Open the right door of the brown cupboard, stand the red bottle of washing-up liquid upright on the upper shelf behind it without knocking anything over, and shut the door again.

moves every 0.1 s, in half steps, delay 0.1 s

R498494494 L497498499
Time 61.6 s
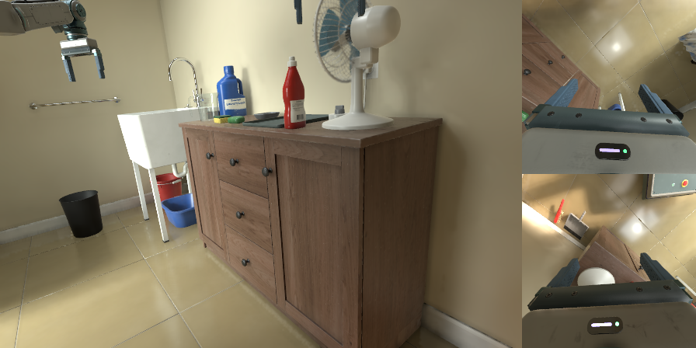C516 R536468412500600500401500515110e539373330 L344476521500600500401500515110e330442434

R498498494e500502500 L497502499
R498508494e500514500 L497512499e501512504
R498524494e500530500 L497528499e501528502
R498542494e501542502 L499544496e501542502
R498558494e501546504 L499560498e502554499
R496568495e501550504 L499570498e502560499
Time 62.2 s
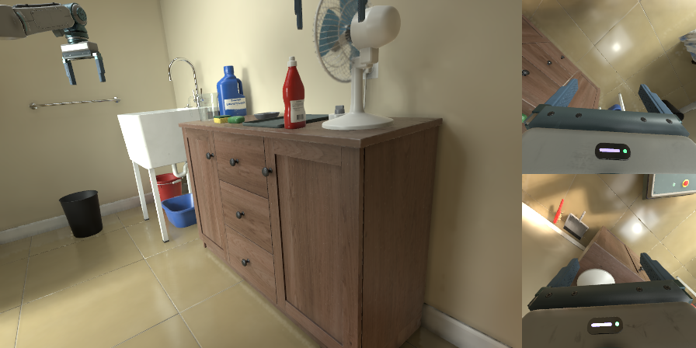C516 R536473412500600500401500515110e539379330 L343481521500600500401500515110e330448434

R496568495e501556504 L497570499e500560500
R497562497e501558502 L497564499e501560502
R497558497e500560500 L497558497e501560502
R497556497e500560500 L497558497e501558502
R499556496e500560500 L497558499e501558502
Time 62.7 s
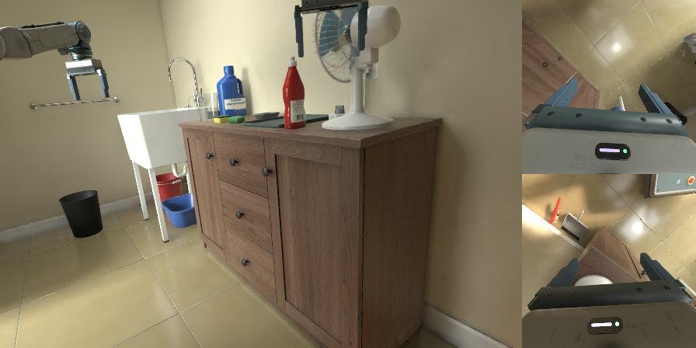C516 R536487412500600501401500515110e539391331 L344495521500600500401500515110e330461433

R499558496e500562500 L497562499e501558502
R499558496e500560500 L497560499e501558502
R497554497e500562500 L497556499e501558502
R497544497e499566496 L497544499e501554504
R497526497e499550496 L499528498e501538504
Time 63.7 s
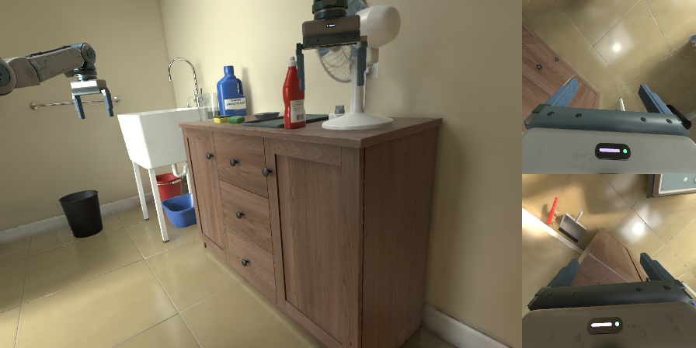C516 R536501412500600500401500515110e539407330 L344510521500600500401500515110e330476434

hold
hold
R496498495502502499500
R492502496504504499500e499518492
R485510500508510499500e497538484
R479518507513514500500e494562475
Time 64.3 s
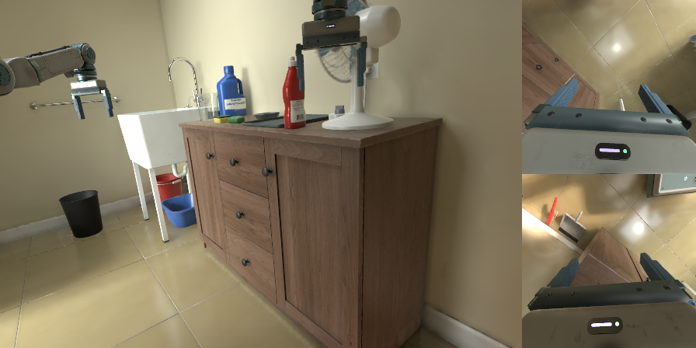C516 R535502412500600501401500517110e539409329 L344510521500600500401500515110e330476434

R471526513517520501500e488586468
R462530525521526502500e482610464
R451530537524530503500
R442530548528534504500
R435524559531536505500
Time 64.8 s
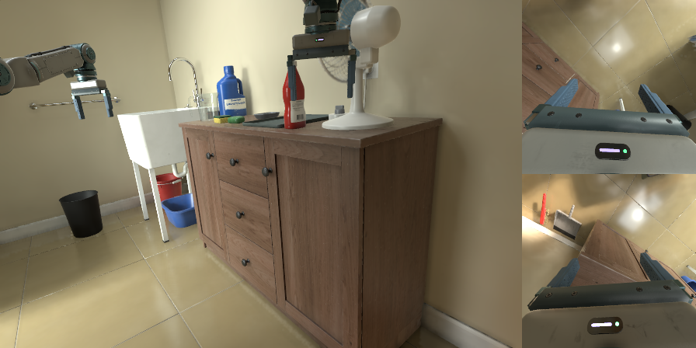C516 R529508417500599513405496532110e535429323 L344510521500600500401500515110e330476434

R431518566533538506500
R428510571534538508500
R432502570532534509500
R439496566528530508500
R449492556523526507500
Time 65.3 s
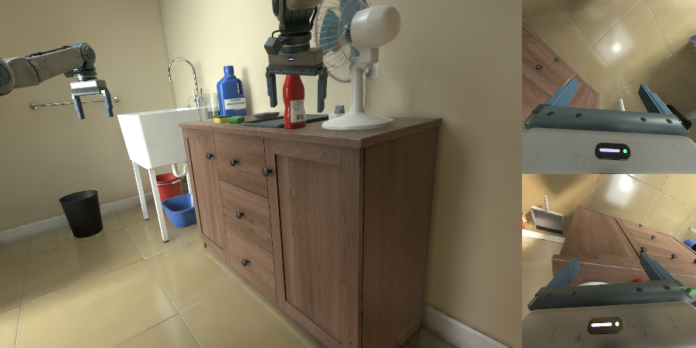C516 R516511430501594534416482552110e525455322 L343510521500600500401500515110e330476434

R461490542516520505500
R475492527511512503500
R485492513507506502500
hold
hold
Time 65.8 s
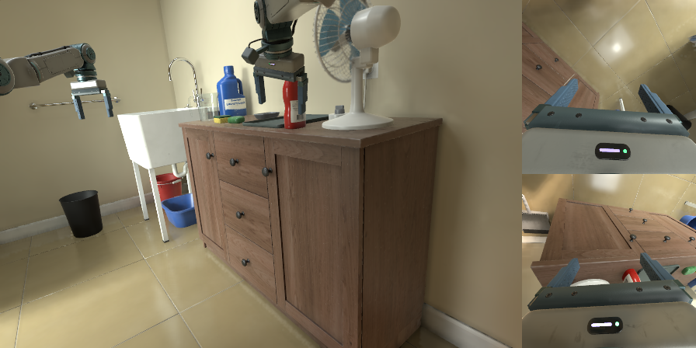C516 R510510437503590543423475559110e519464324 L343510521500600500401500515110e330476434

hold
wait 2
R497496497
R496494495
hold
hold
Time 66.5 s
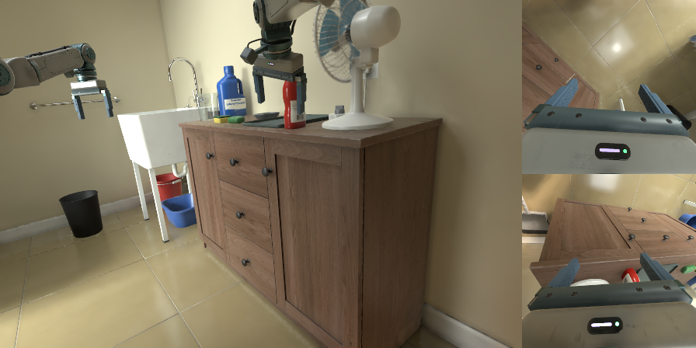C516 R510510437502590543423474559110e520463324 L344510521500600500401500515110e330476434

hold
R498498501499500498500
R499508504498500494500
R499520511496502489492
R495540523491504480500
R489556537487508473486
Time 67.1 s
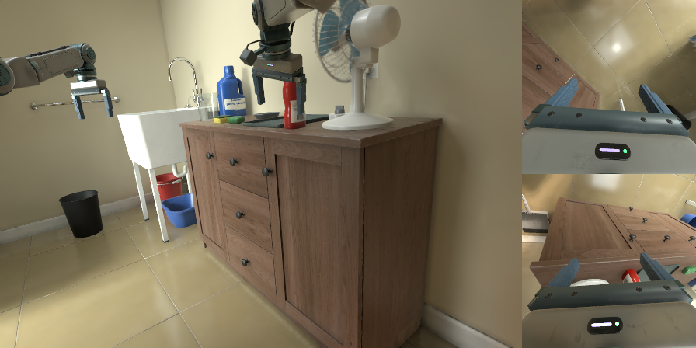C516 R510513439507591541422479559104e515471326 L344510521500600500401500515110e330476434

R473572555485512471500
R457580570483516474494
R447586584488518481500
R444586589493518485494
R445588591496516489500
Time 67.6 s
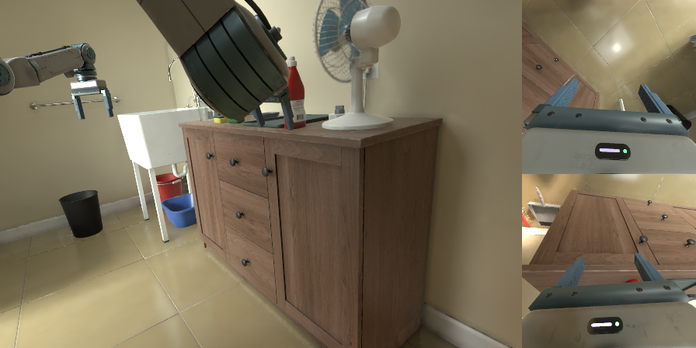C516 R503529452525592531427496568084e482498347 L343510521500600500401500515110e330476434

R446586593501516489494
R444586595501516491500
R444584595502516493495
R445584597505516494500
R449584596505514494495
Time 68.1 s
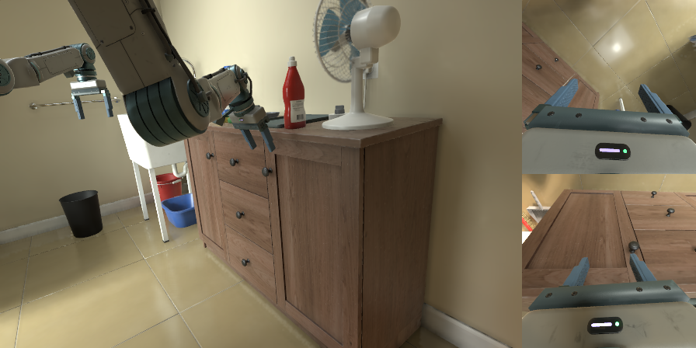C516 R493546471533590528435500576073e458503367 L343510521500600500401500515110e330476434

R462580592505514494500
R477574585505512494500
R498558568
R511540547503506497500
R517522526
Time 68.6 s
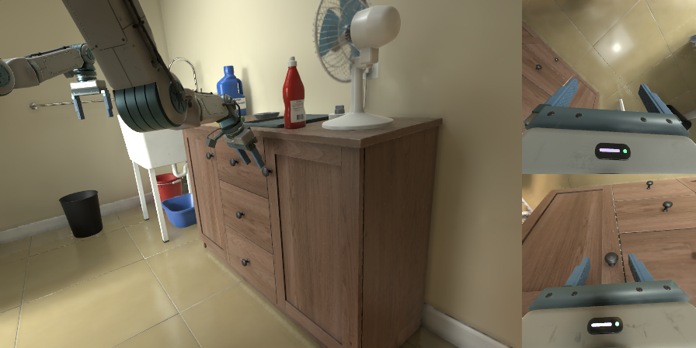C516 R489561487538588527441501581068e451498384 L343510521500600500401500515110e330476434

R510508512502502499497
R505500503500500500497
R502498499500500500497
R499496498500500500497
R499498498
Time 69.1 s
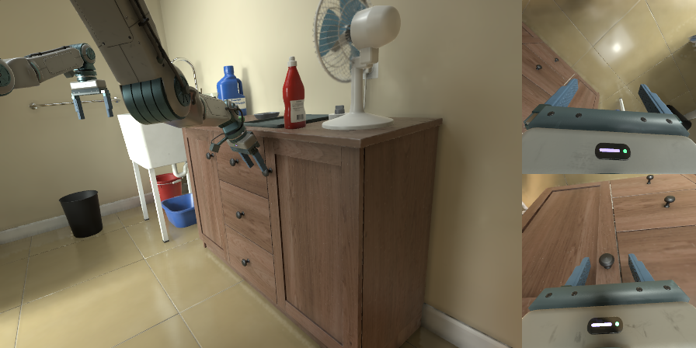C516 R490562489538588527441500581065e452497386 L343510521500600500401500515110e330476434

hold
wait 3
R502496499
hold
hold
R509506501500500500497
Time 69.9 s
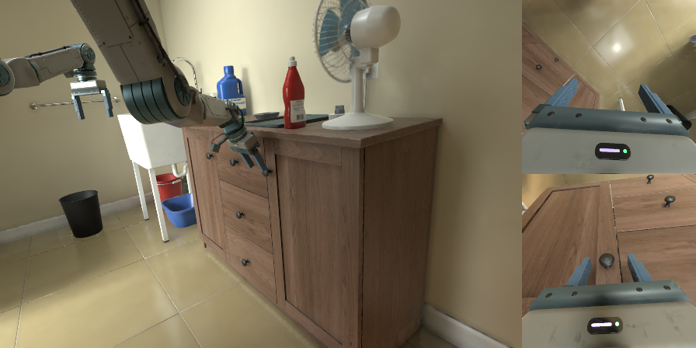C516 R490562489538588527441500581065e452497386 L343510521500600500401500515110e330476434

R516516505500500500490
R528530510
R535540512500500500496
R535540512
R531532511
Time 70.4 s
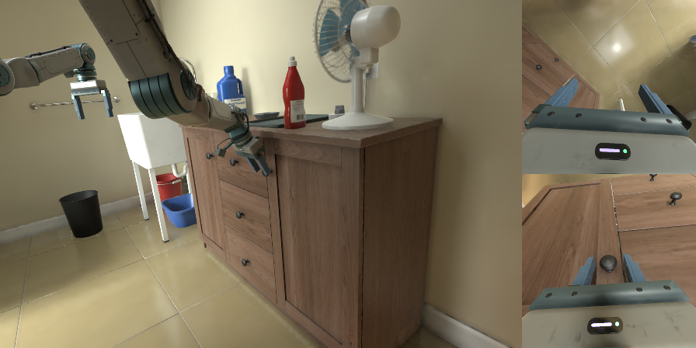C516 R496569491538588527441501581051e455494391 L343510521500600500401500515110e330476434

hold
hold
R502500499
R502498499500500500460
hold
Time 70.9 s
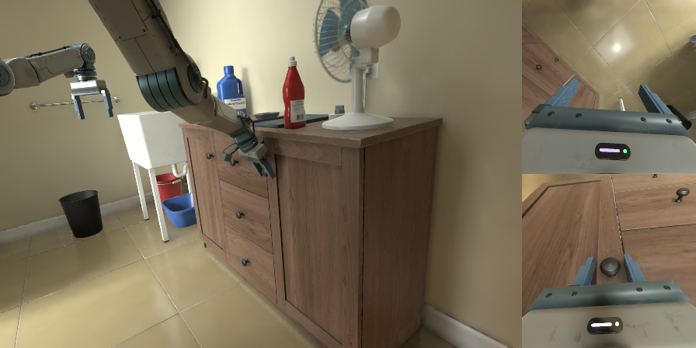C516 R498571492538588527441500581051e456492394 L343510521500600500401500515110e330476434

R499496498
hold
hold
hold
hold
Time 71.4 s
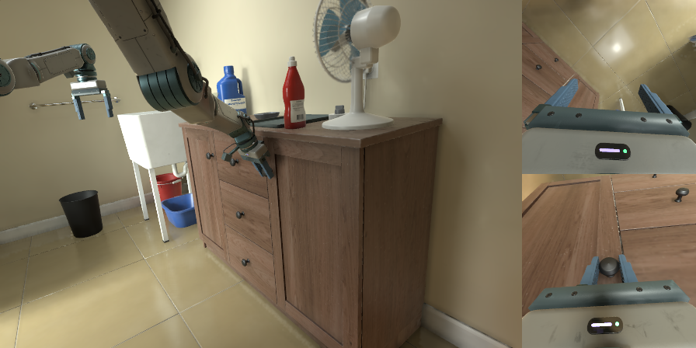C516 R498571492538588527441500581034e456492394 L343510521500600500401500515110e330476434

hold
R494496489500498500500
R483496480500492500500
R466496465500484500500
R445496444500476500500
R427496421500466500500
R412496400500460500500
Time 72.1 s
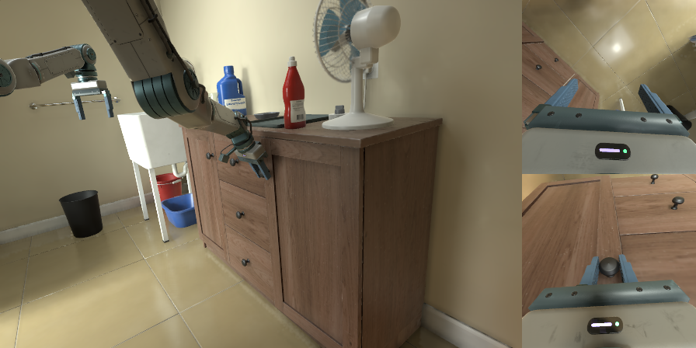C516 R491571486535588531433500574034e453498383 L344510521500600500401500515110e330476434

R409496384500456500500
R412496375500454500500
R420496368500454500500
R429496363500454500500
R438496358500454500500
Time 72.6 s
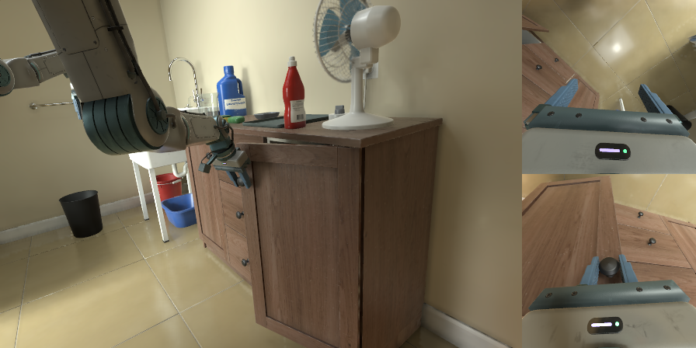C516 R474571462523588541413500549034e446507352 L343510521500600500401500515110e330476434

R447498353500454500500
R457498352500454500500
R467498349500454500500
R476498346500454500500
R485498345499454498500
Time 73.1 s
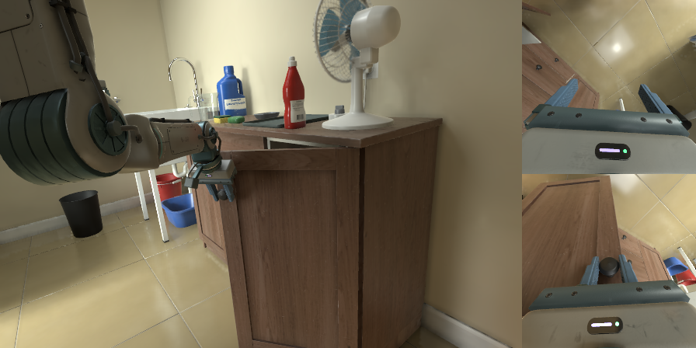C516 R465571437509588546402500521034e447506320 L343510521500600500401500515110e330476434

R495498344499454498500
R505498345499454498500
R514498345499454498500
R524498345499454498500
R534498349499454498500
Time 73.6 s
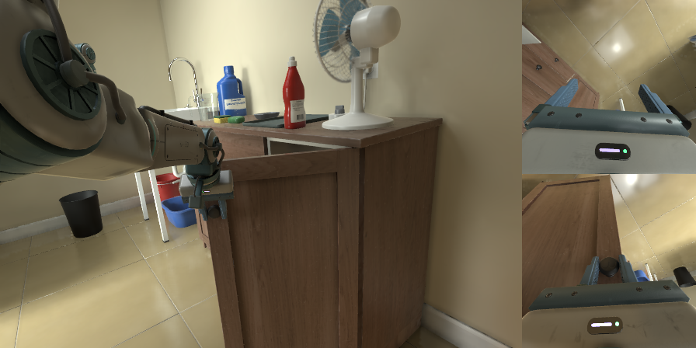C516 R465571404492588547401500485034e462493293 L343510521500600500401500515110e330476434

R543498350499454498500
R553498355499454498500
R562498357499454498500
R572498362499454498500
R579498366499454498500
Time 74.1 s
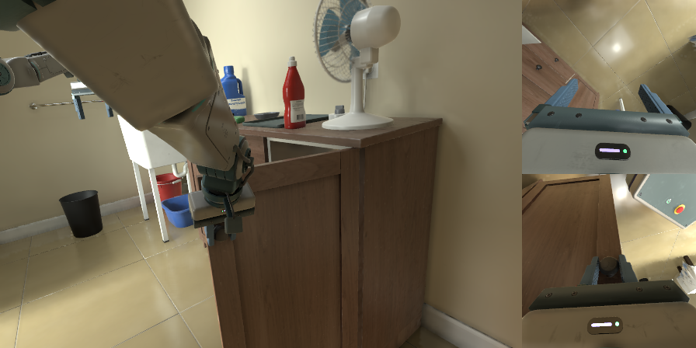C516 R474571378479588543410500456034e486471278 L344510521500600500401500515110e330476434

R583498377497456499500
R581498390497460499500
R572496410497466499500
R558496431499474498500
R540496454499482498500
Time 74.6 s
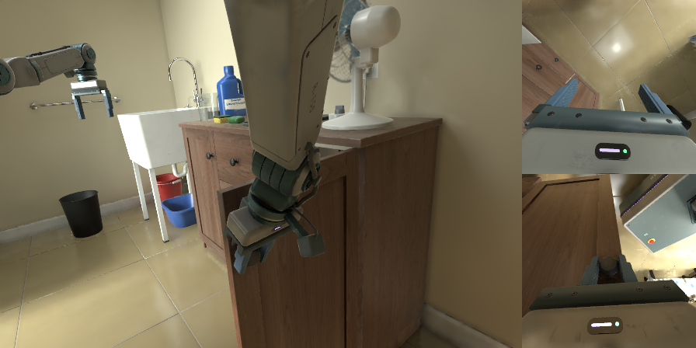C516 R490571357468588535426500432034e503453279 L344510521500600500401500515110e330476434

R521496472
hold
hold
hold
hold
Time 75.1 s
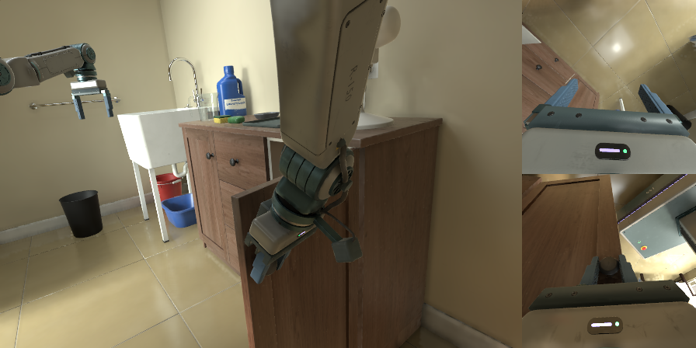C516 R494571353466588533431500428034e505451279 L344510521500600500401500515110e330476434

R497496499500500500500
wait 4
R499498498
hold
hold
R497498499500500500540
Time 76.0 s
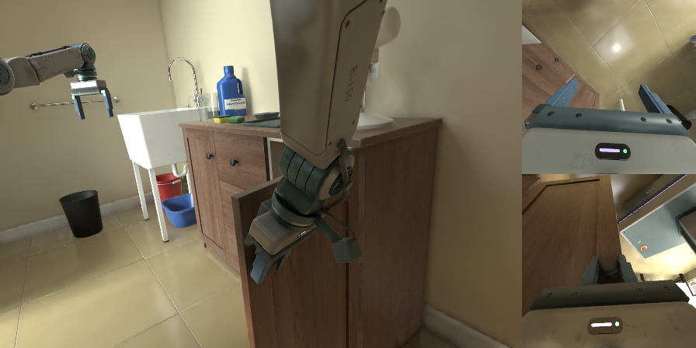C516 R494571353466588533431500428034e505451279 L343510521500600500401500515110e330475434

R497498499500500500540
R497498499500500500540
R497498499500500500533
R500496500
hold
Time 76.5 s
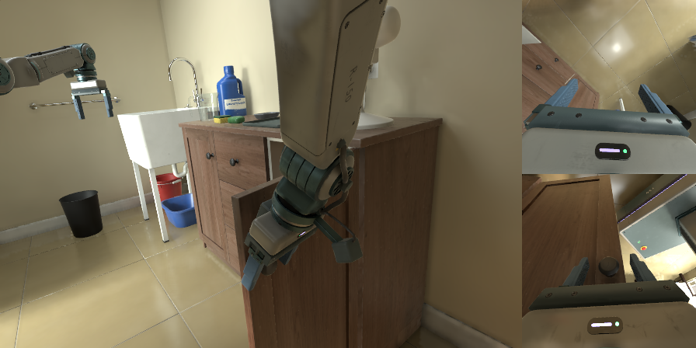C516 R494571353466588533431500428075e505451279 L344510521500600500401500515110e330475434

R501492497
R505480490
R514462483
R534440481499498503500
R554426491499494509503
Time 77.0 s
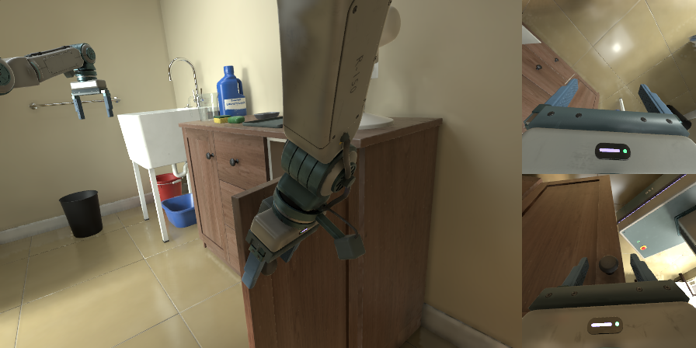C516 R496567352466588533431500428075e511444281 L343510521500600500401500515110e330475434

R577424518500492515500
R592430546503490516500
R599436574505492517500
R599440586507494517500
R597438593509496516500
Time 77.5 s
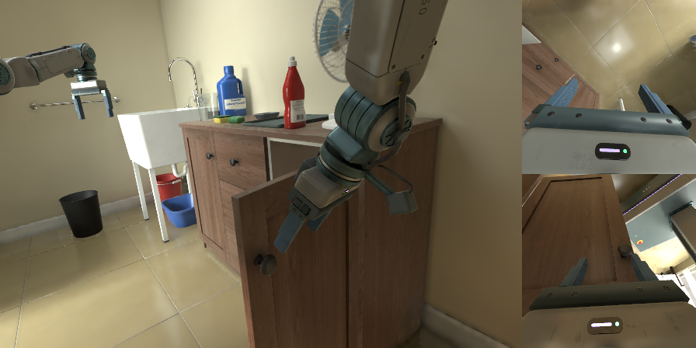C516 R512554358456584531435494424078e527429298 L344510521500600500401500515110e330475434

R592436592509498514500
R588430594509498514500
R584424593509500514503
R578416595509500516500
R566412596509502514500
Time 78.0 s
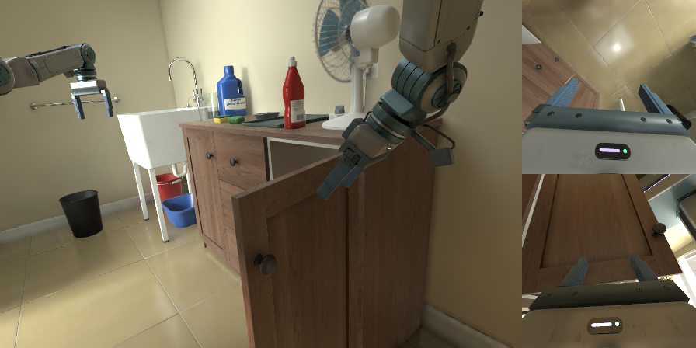C516 R532540379446577535437491422081e531429308 L344510521500600500401500515110e330476434

R543410604508504512500
R519416612505506509500
R492428620500510500500
R470442625494516494500
R454456626489522487500
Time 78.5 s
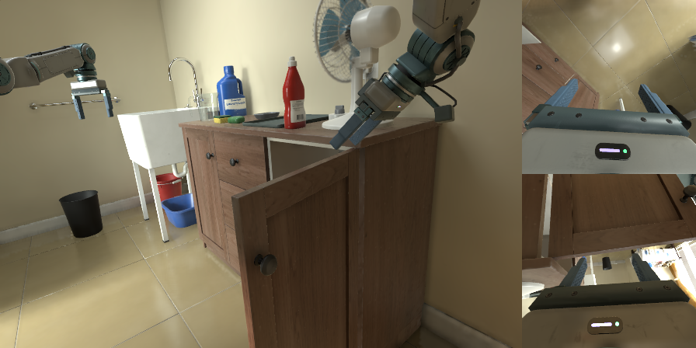C516 R536525401444574538434490425081e533430315 L344510521500600500401500515110e330476434

R441466624488528483503
R429480613488534483500
R421490601488540483500
R420500586489544485500
R427504574489546487500
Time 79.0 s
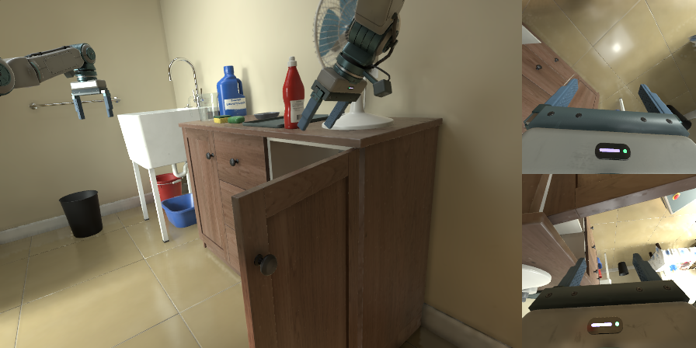C516 R524522421460582541420491440084e529443317 L344510521500600500401500515110e330476434

R436508562492548488500
R444508555493550490500
R453506551497550490500
R460502546499550490503
R467498542501550491500
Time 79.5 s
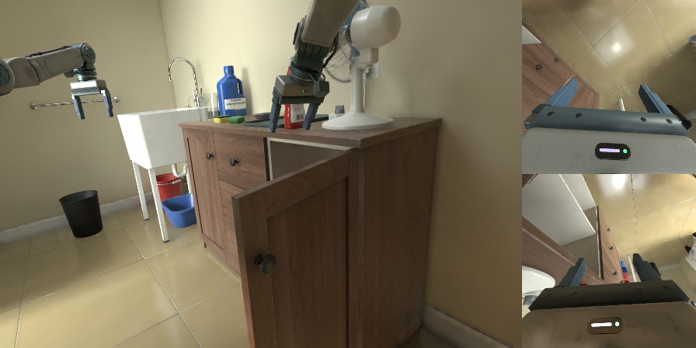C516 R512524434481587546405495469084e519463319 L343510521500600500401500515110e330476434

R472494538502550493500
R478490536505548494500
R482486531507544496500
R486488523507538496500
R490488516505528496500
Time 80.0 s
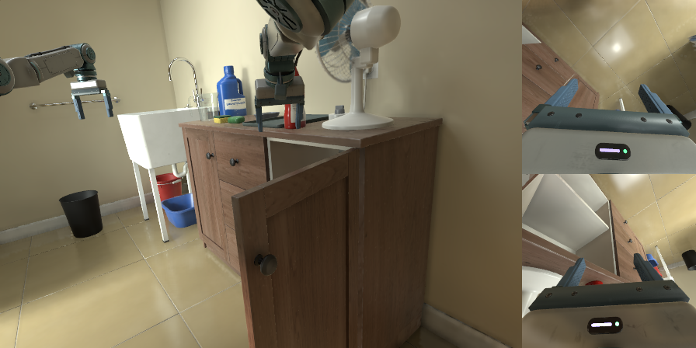C516 R507523442502586551400500504087e509477323 L343510521500600500401500515110e330476434

R493492511504518499500
hold
R498496501
hold
hold
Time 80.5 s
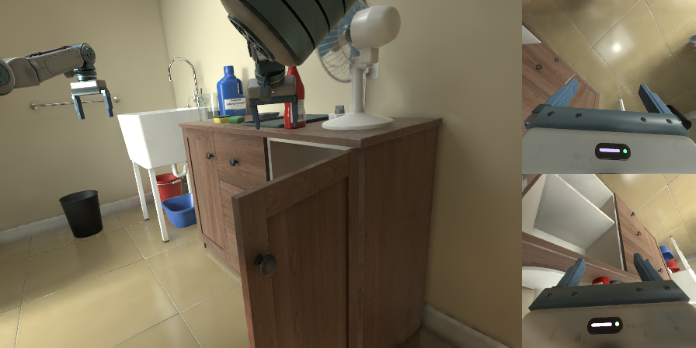C516 R507522443506585553401500512087e506479324 L344510521500600500401500515110e330476434

hold
hold
hold
R495498497
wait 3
R498496501
R497492509503506497500
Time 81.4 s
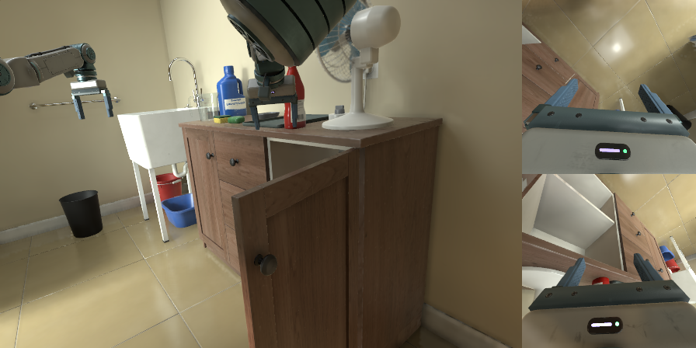C516 R506523443506585553401500511087e506480324 L344510521500600500401500515110e330476434

R495484523507514496500
R492474540515524495500
R492466553521532493503
R491458564525538492500
R493452569527540492504
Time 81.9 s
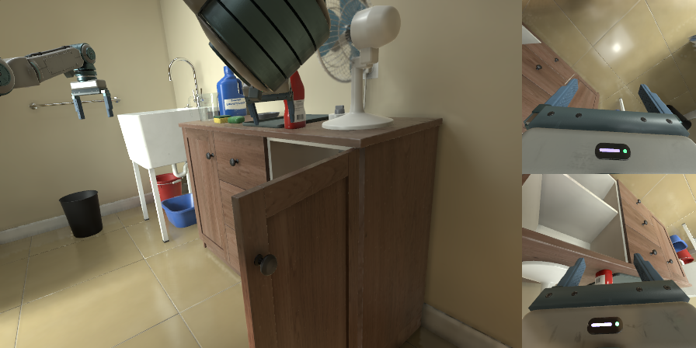C516 R505518452520578559404502530087e498487329 L343510521500600500401500515110e330476434

R493448571526542490500
R495448571528542489505
R496448568527544487500
R495448564525544486500
R496450560524544484500
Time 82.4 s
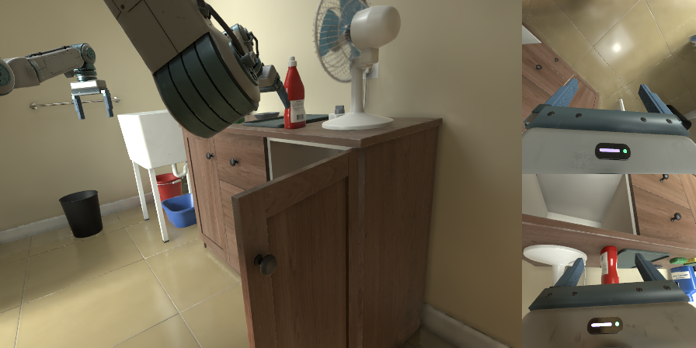C516 R505508466543565563417501556092e479499344 L343510521500600500401500515110e330476434

R497450558522544483500
R505454555520542483500
R511456555518538484503
R522466550513528488500
R528478543510518491500
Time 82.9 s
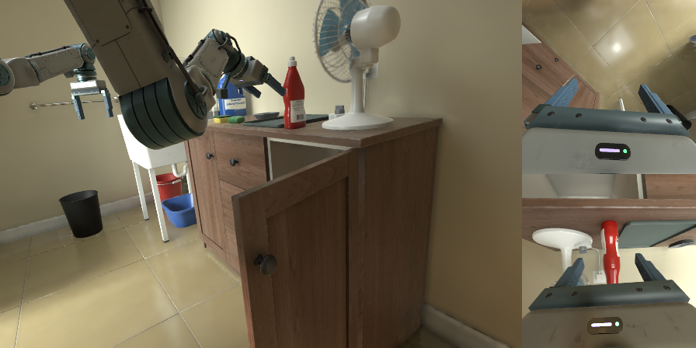C516 R506501477564553556433501575095e462503361 L343510521500600500401500515110e330476434

R526486528
hold
hold
hold
hold
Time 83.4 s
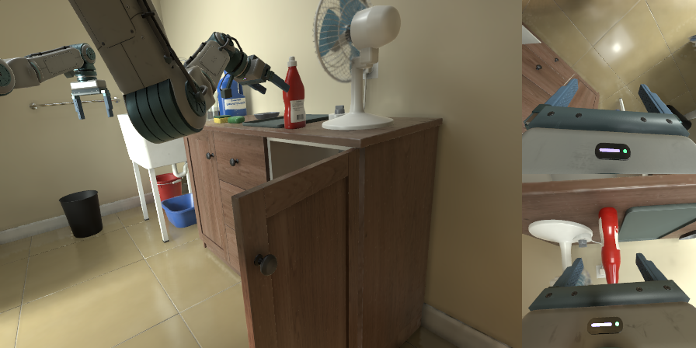C516 R510499480567550555436500577095e462502365 L343510521500600500401500515110e330476434

hold
hold
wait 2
R511502509500500500497
R526508521500500500491
R548514539
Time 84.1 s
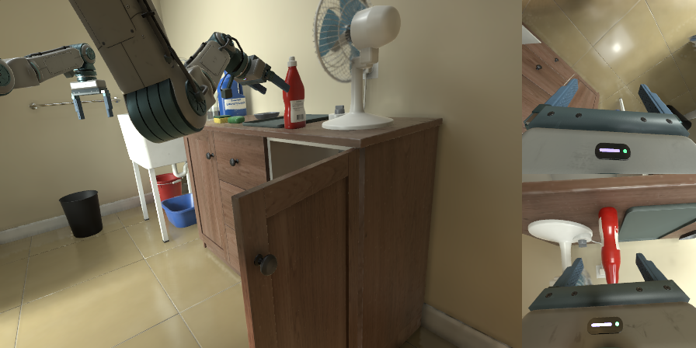C516 R512500482567550555436500577095e463502366 L343510521500600500401500515110e330476434

R563520553500500500484
R571522559
R571520557500500500495
R561516548
R548510537
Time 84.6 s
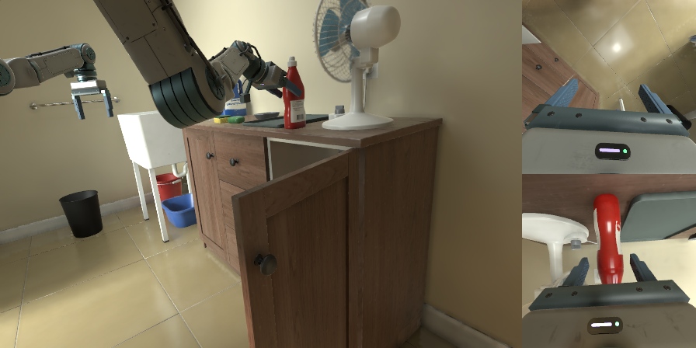C516 R525505493567550555436501577074e470496375 L343510521500600500401500515110e330476434

R530506522
hold
hold
R500496500502500499468
hold
hold
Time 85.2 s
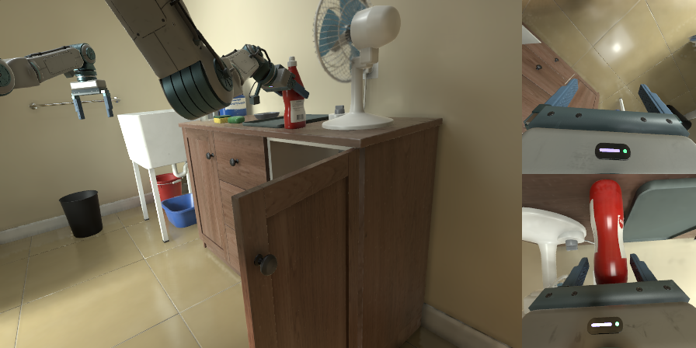C516 R528506496567550555436500577074e472495378 L343510521500600500401500515110e330476434

hold
hold
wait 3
R494478495
R486462490
R463450470500502500500
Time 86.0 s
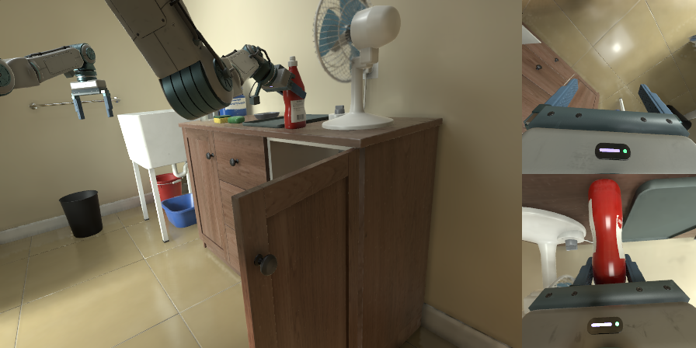C516 R528505496567550555436500577049e472495378 L343510521500600500401500515110e330476434

R435452447500506500500
R407464425499508498500
R390478411499510498500
R384490405499510498500
R385504402502512499500
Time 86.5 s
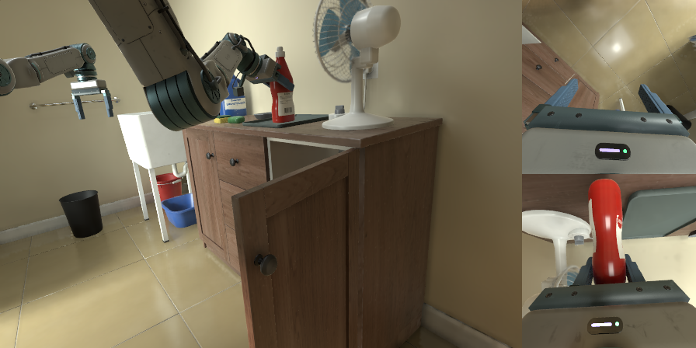C516 R514499484569550552439501580049e461501369 L343510521500600500401500515110e330476434

R401534408502514499500
R423566415502516499500
R456594434500516500500
R483608453500516500500
R499598471500514500500
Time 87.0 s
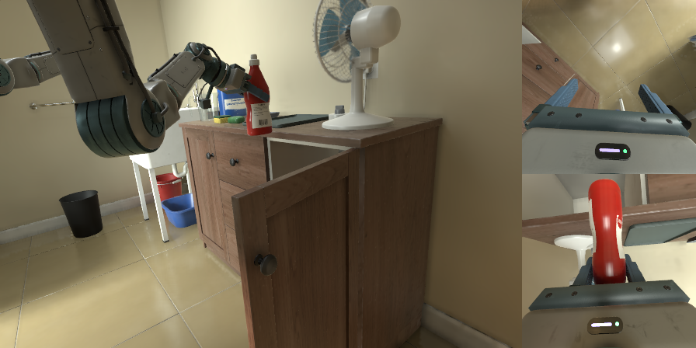C516 R498509468574550546447501585049e444507356 L343510521500600500401500515110e330476434

R505576482
R503546489
R499520492500502500500
hold
R499496496
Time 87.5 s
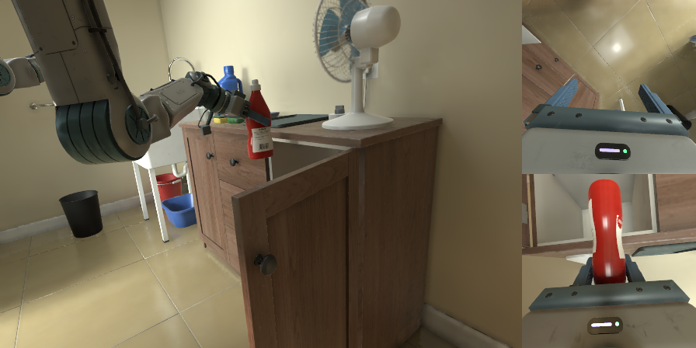C516 R498522465576550541452501588049e443508353 L343510521500600500401500515110e330476434

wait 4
R499494498
hold
hold
R499498498 L499500498
R499506498e502512506 L499510498e501510504
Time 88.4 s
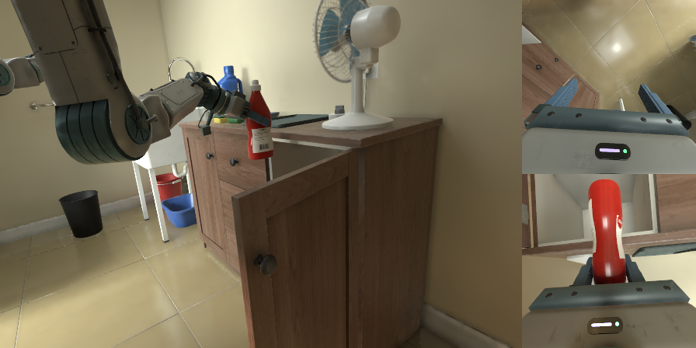C516 R498522465576550541452501588049e443508354 L343510521500600500401500515110e330476434

R499522498e501526504 L499524498e501524502
R499538498e501542504 L499540498e501540502
R499554498e499550504 L499556498e501550502
R499562498e499556503 L499564498e500554500
R499560498e499556503 L499562498e500556500
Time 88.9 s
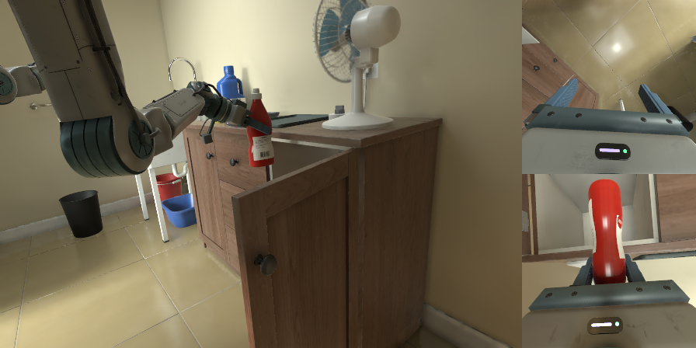C516 R499532465576550541452501588049e443515354 L343520521500600500401500515110e330483433

R497554499e499556504 L499556498e501554502
R497550499e499556504 L499552498e501554502
R497550499e499556504 L499552496e501554502
R499552498e501556504 L499552498e501554502
R499550498e501556504 L499552498e501554502
